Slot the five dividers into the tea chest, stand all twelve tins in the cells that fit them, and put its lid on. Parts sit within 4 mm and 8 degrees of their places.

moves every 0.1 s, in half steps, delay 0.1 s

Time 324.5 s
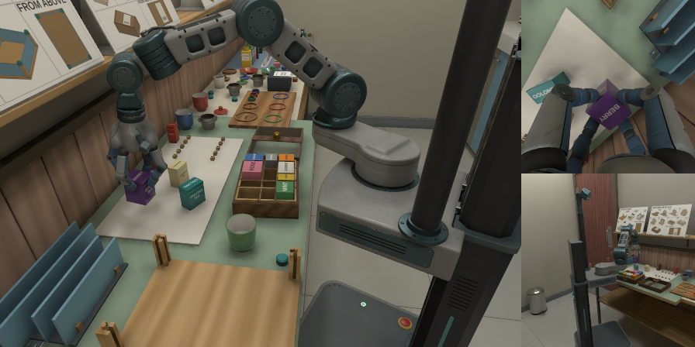C532 R424613431490600501403490524049t500467658i532500657m500535658r469500657e497529447

R597484516498492489500
R601492515499494494500
R603494515501494496500
R603496517500492498500e585470528
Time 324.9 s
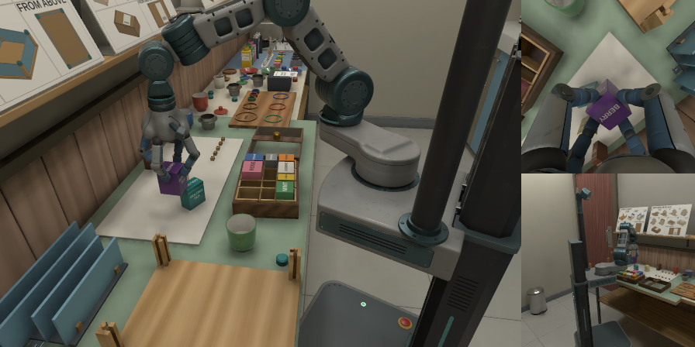C532 R445610434496600500402496519049t500467658i532500657m500535658r468500657e510521453

R603496517500492498500
R603496517498494498500
R601498515498494498500
R601502515500492498500
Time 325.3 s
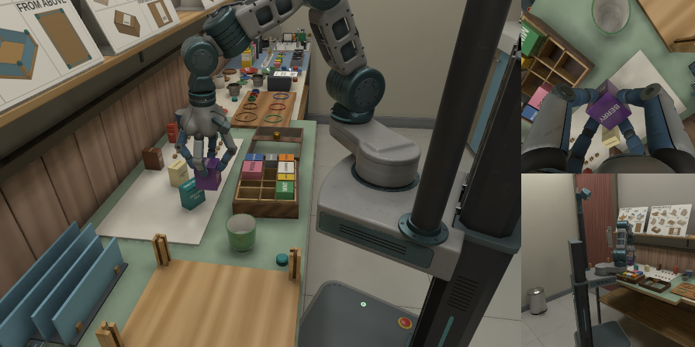C532 R467609437496600500401496513049t500467658i532500657m500535658r469500657e528514458

R595510516500492498500
R583520514500494498500
R559528510
R536530504500498498500
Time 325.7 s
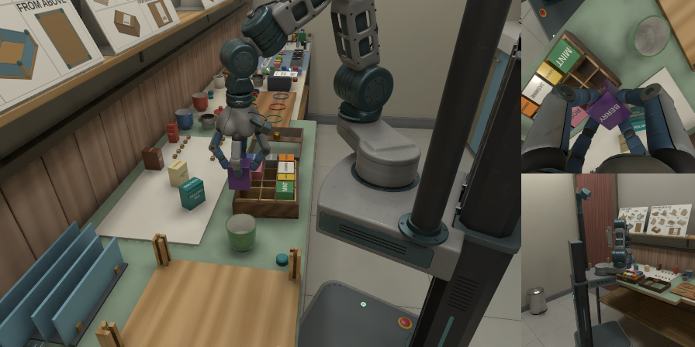C532 R487613441496600500400496508049t500467658i532500657m500535658r469500657e546509463

R516520501
R504508501
hold
hold
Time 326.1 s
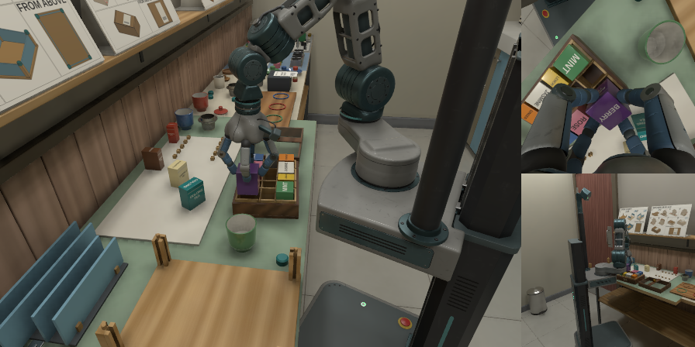C532 R489616441496600500400496508049t500467658i532500657m500535658r468500657e546509463

R500502500500498500500
R502508500502498500500
R502512500
R500516500
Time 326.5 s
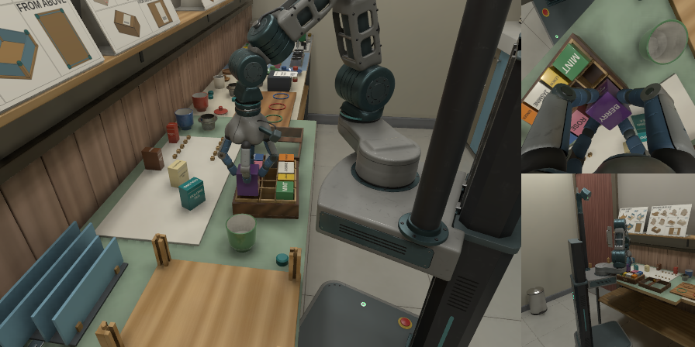C532 R489618441496600501400496507049t500467658i532500657m500535658r469500657e545510462

R500520502
R500524502
R500528500
R500530500
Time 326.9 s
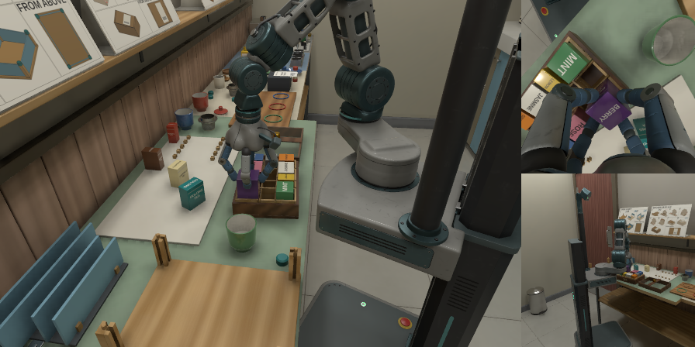C532 R489623441496600501400496507049t500467658i532500657m500535658r469500657e542511461

R500528500
R502524500
R500516500
R500510500
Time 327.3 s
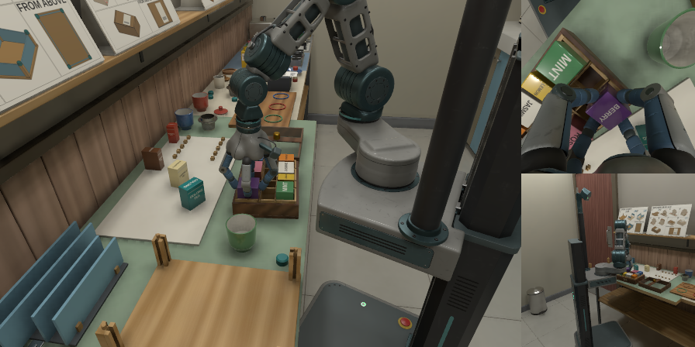C532 R489628441496600501400496507049t500467658i532500657m500535658r469500657e538512460

hold
hold
hold
R500504500t500506499i493500498m500492498r507500498
R500506500t500501500i500500501m500501500r499500500
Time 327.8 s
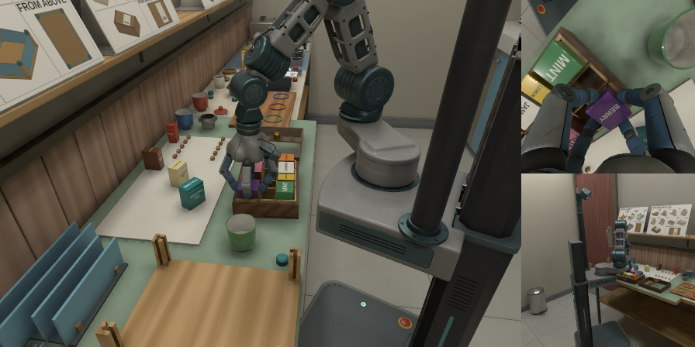C532 R489629441496600501400496507049t500467658i532500657m500535658r468500657e538512459

Rt500498500i502500500m500502500r498500500
Rt500496500i504500500m500504500r496500500
Rt500491499i509500499m500508499r491500499
Ri508500500r492500500
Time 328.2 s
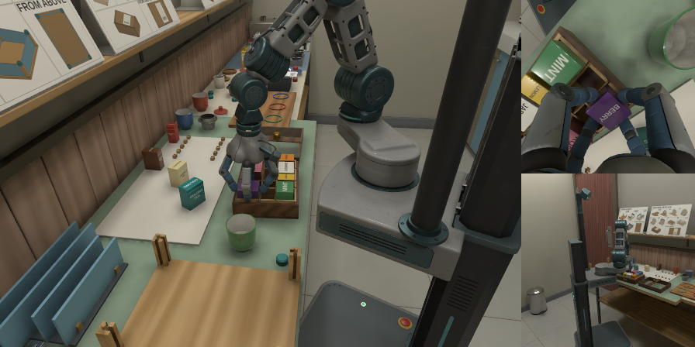C532 R489630441496600501400496507056t500464658i535500657m500539658r465500658e538513459

Rt500495500m500502500
R500496500t500499500
R496478501500496500500
R488460502500490500500t500498500i503500500m500502500r497500500
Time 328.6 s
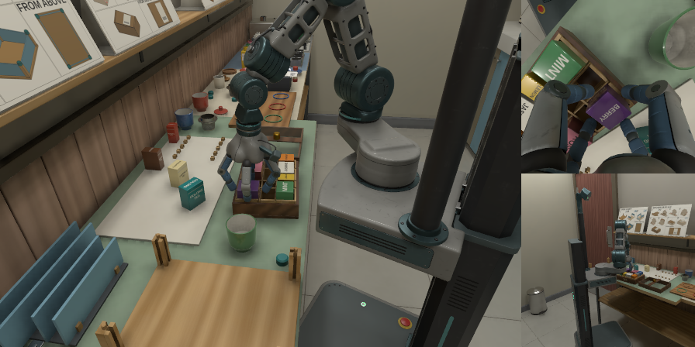C532 R489628441496600501400496506066t500457658i542500657m500542658r458500658e539512460

R465452502500474500500
R440456504500458498500r497500500
R424474506503446496500
R417494509503442496500
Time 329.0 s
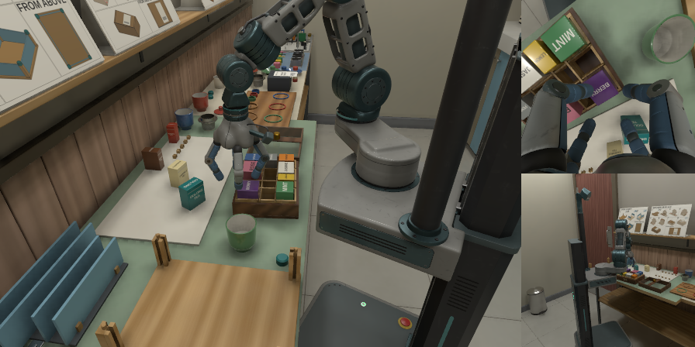C532 R480619442497600500401497483070t500456658i544500657m500545658r455500658e538511461

R416506508500440498500
R417512509500440498500e434532493
R422514507500442500500
R426514508500446500500
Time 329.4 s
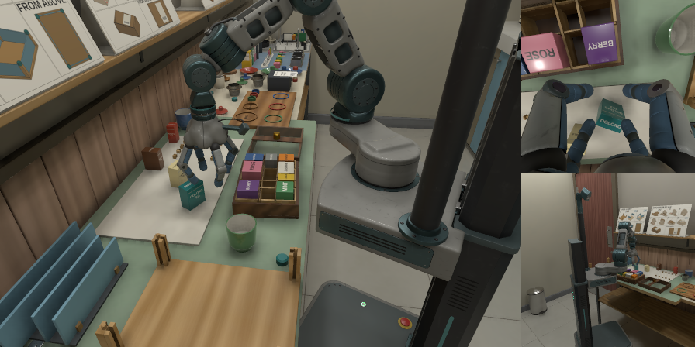C532 R462621444500600500418500442070t500455658i545500657m500545658r455500658e523517459

R436510506500454500500
R453508504502466500500
R475504502502482502500
hold
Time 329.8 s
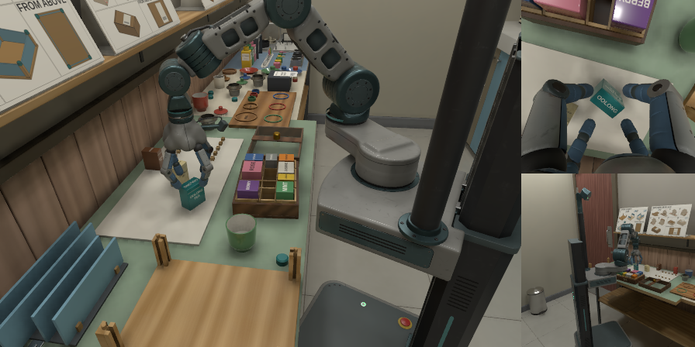C532 R450623445501600500440500420070t500455658i545500657m500545658r455500658e512522458

hold
hold
R500514500500502500500
R500526500
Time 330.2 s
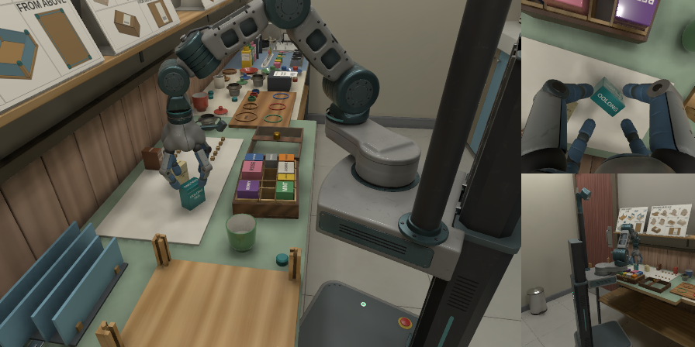C532 R449623445500600500440500420070t500455658i545500657m500545658r455500658e511523458

R500530500500502500500
R500526498t500506500i494500500m500494500r506500500
R502520500t500512500i488500500m500488500r512500500
R500514500t500512500i488500500m500488500r512500500
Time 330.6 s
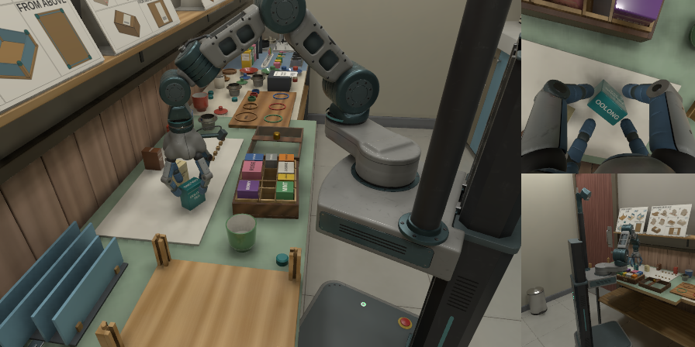C532 R449630445500600500439500421060t500461658i540500657m500540658r460500658e509525457

Rt500506500i488500500m500488500r512500500
Rt500498499i488500500m500500499r513500500
Rt500504499i497500500m500496499r504500500
Rt500509498i497500498m500491497r503500498
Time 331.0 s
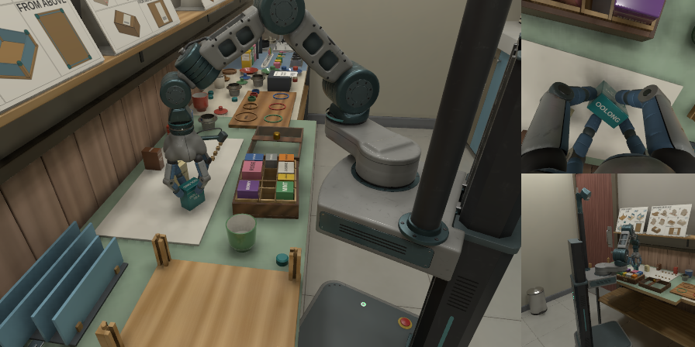C532 R449630445500600500439500421057t500462658i527500658m500538659r473500658e508525457

Rt500512497i494500496m500485496r506500496
Rt500512496i491500495m500482494r509500495
R502490500500502500500m500481494r507500496
R504468501500504500500i494500497m500482494r506500497
R512446504500516500500
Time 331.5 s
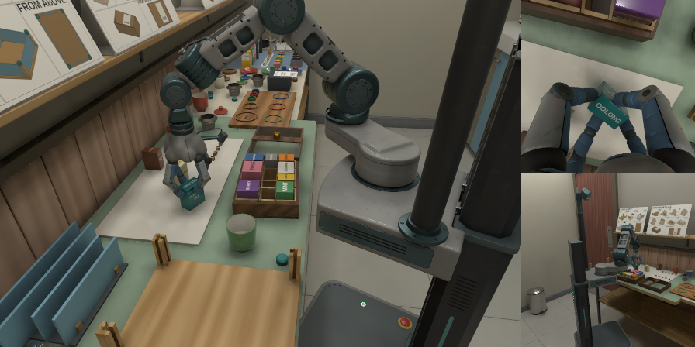C532 R450630445500600500439500421054t500465658i525500655m500538658r475500655e509525457

R525434510500536500500
R538438514500552500500
R546454516500562500500
R548470518500566500500
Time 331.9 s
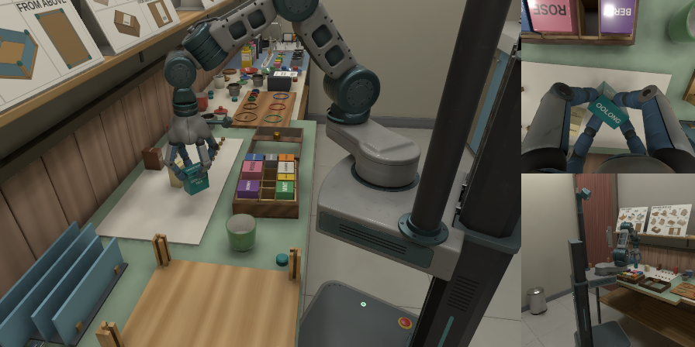C532 R456616447499600500418500442054t500465658i525500655m500538658r475500655e520517460

R550482518498568498500
R550484518498568498500
R550484518500568500500
R550484516500568500500
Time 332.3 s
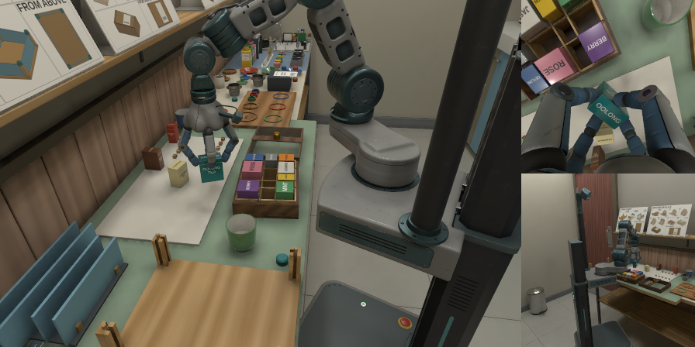C532 R465612450500600500401500483054t500465658i525500655m500538658r475500655e528513463

R550486518498568500500e550492516
R548486518498568498500
R550484518500568498500
R548484516500566500500
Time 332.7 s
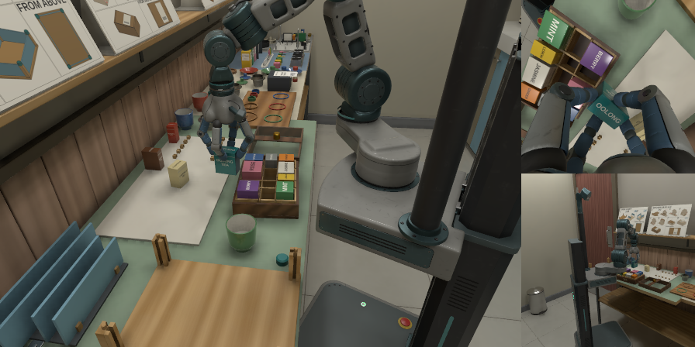C532 R477609455499600500408499540054t500465658i525500655m500538658r475500655e542510466

R548486518500566500500
R550486518498568500500
R550486518498568498500
R550486516498568498500
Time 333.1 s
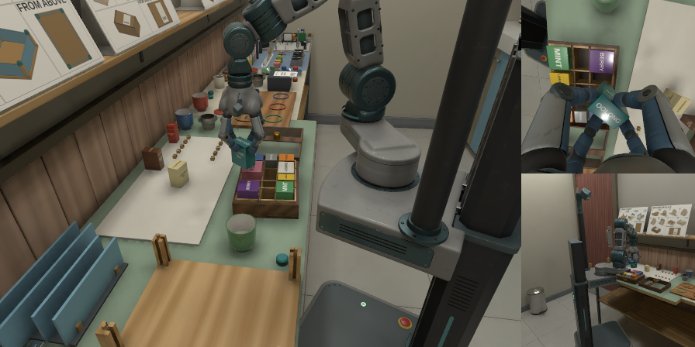C532 R488606458499600500439499579054t500465658i525500655m500538658r475500655e553508469

R550486518500568500500
R548494518500566500500i495501498m500481494r505501498
R546506516500564500500
R536520514500552498500
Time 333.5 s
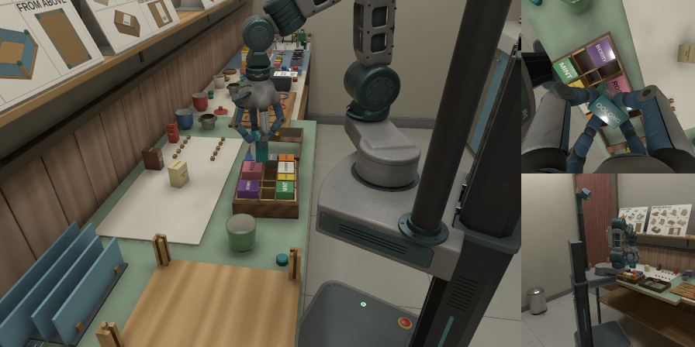C532 R498604462499600500485500599054t500465658i525500655m500538658r475500655e564507470

R525534508498534498500
R512532504498518500500
R504516503500506500500
hold
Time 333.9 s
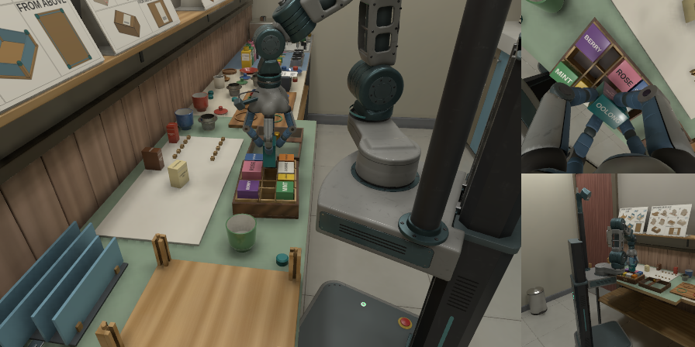C532 R503610464500600500508500600054t500465658i525500655m500538658r475500655e564507470

R500500500
Ri495501498m500481493r505501498
R500502498i495501498r505501498
R500506498504498499500i495501498r505501498
R500512498i495501498r505501498
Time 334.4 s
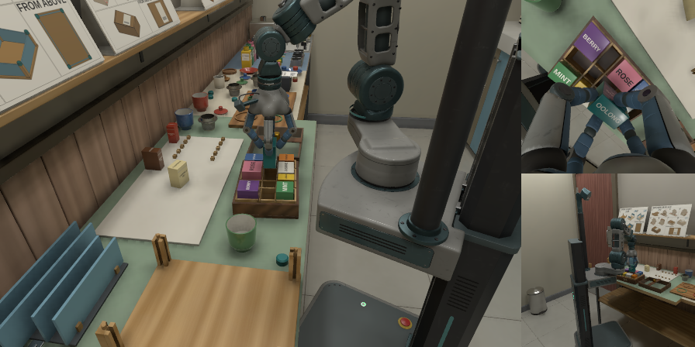C532 R503610464500600500508500600054t500465658i525500655m500538658r475500655e564507470

R498516498i495501498r505501498
R500518500i495502498r505502498
R500522500i495502498r505502498
R500526500i495502498r505502498
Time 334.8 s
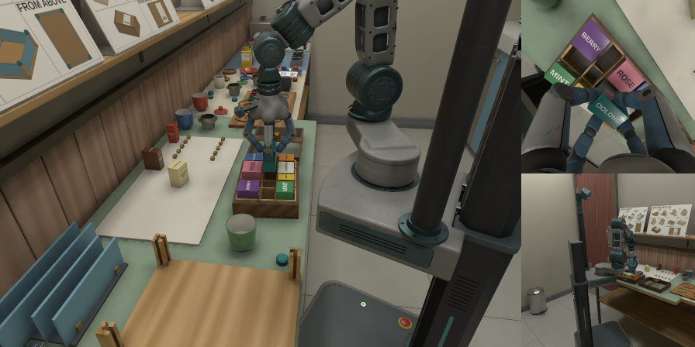C532 R503614464500600502507498600054t500465658i525500655m500538658r475500655e561507470

R500530500i495502498r505502498
R500530500i495502498r505502498
R500526500i495502498r505502498
R502520500i495502498r505502498
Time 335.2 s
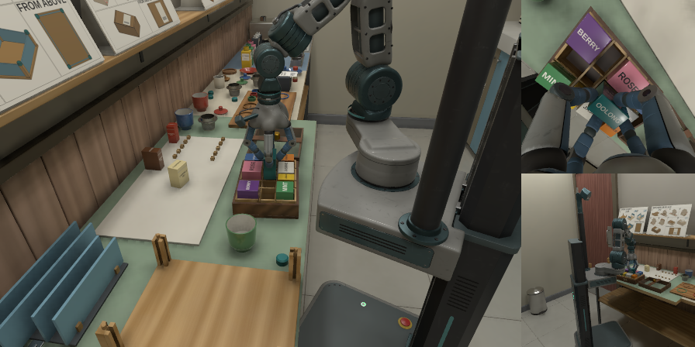C532 R503621464500600502507498600054t500465658i525500655m500538658r475500655e556508469

R500514500i495502498r505502498
R500508500i495502498r505502498
Ri495502498r505502498
Ri495502498r505502498
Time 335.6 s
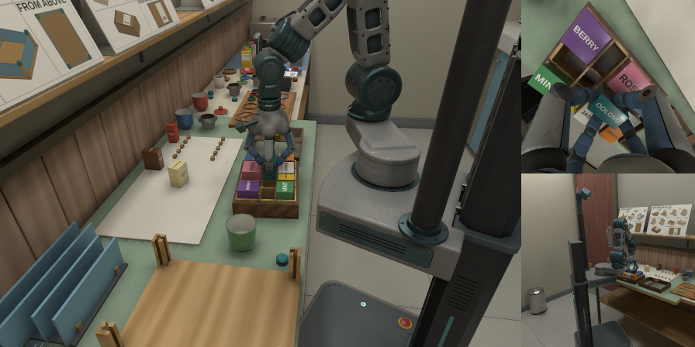C532 R503624464500600502507498600054t500465658i525500655m500538658r475500655e554508469

Ri495502498r505502498
Ri495502498r505502498
R500502500t500506498i498501499m500490497r502501499
R500504500t500499500i499500500m500499500r499500500
R500504500t500498500i502500500m500502500r498500500
Rt500496500i504500500m500504500r496500500
